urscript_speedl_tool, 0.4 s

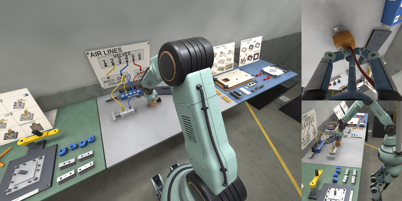R 10 597 560, 15 90 41, 30 -44 85, 8, tips 0 -10 146, 12 7 147, -10 8 147. Base. Head -25 48. Camera 1521, 0 74 67, 100 0 0

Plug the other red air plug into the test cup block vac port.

speedl(in_tool([-0.001, 0.010, -0.025, 0.00, 0.00, 0.00]), a=5)
rq_move(255)
set_thumb([0.000, -0.002, 0.001])
set_index([0.003, 0.003, 0.002])
set_middle([-0.003, 0.002, 0.002])
set_base([0.000, 0.000, 0.000])
set_head([0.00, 0.00])
